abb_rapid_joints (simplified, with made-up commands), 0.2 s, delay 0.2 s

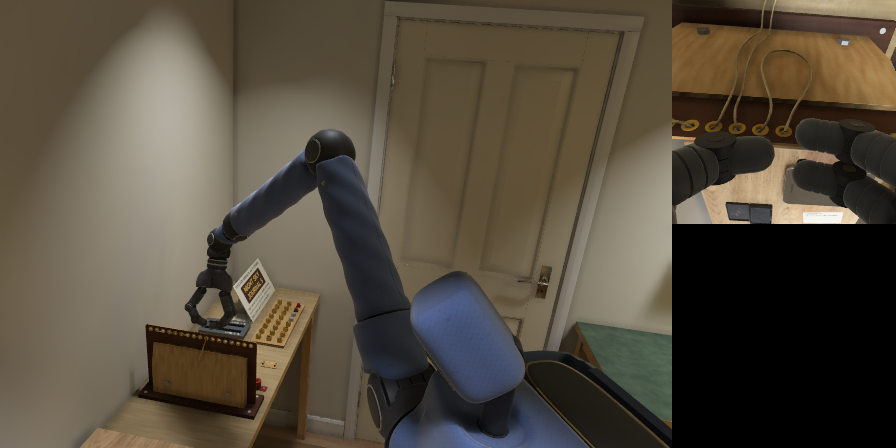R joints -8 138 -57 95 5 57 -36, 434 -872 255, 15 33 -93, -91 42 0, 12, tips 0 -18 158, 15 17 160, -15 17 160. Torso joints 646. Base. Camera 442 475 1073, -26 -91 -33, -97 25 7
MoveAbsJ [-8.4,138.1,-57.1,94.8,4.7,57.4,-35.7], v10, fine, tool0;
g_MoveTo 12.4;
Set_thumb [0.0,-18.1,158.3];
Set_index [15.2,16.7,160.2];
Set_middle [-15.2,17.0,160.0];
Set_torso [646.1];
Set_base [0.0,0.0,0.0];

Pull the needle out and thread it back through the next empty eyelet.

MoveAbsJ [-14.0,146.9,-52.7,102.7,-5.7,43.7,-38.6], v200, fine, tool0;
g_MoveTo 12.7;
Set_thumb [0.0,-17.6,158.4];
Set_index [15.2,16.8,160.1];
Set_middle [-15.2,16.6,160.3];
Set_torso [645.2];
Set_base [0.0,0.1,0.0];
